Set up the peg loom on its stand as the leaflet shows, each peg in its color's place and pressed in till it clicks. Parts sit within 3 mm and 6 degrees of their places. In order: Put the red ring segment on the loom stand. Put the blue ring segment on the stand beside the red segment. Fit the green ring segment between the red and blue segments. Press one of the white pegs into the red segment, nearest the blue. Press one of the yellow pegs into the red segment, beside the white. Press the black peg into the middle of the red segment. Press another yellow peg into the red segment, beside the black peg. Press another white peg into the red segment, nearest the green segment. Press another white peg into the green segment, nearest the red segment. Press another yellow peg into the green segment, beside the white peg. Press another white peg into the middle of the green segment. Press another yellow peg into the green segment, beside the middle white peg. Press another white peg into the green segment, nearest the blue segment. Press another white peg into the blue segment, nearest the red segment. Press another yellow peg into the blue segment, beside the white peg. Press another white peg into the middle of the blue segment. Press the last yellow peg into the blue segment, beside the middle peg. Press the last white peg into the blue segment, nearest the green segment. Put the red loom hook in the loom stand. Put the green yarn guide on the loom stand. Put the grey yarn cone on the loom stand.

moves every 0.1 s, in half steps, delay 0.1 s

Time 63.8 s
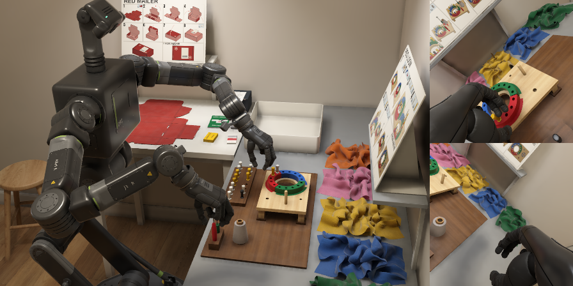C529 R495718530500600500600500496030t515524624i523569626m506569625r490540566l479539559e400693508 L531737634502600498410502543022t515472625i524435626m506435626r490460566l479461559e493689724

L437554473502490502500e500536463
L460554484502492502500
L481548496502494502500
L494532501500496502500
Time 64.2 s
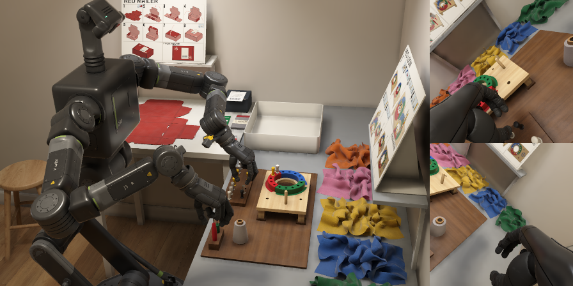C529 R495718530500600500600500496030t515524624i523569626m506569625r490540566l479539559e400693508 L517748627501600499407501537022t515472625i524435626m506435626r490460566l479461559e494696717

L498514502
hold
L498498500
hold
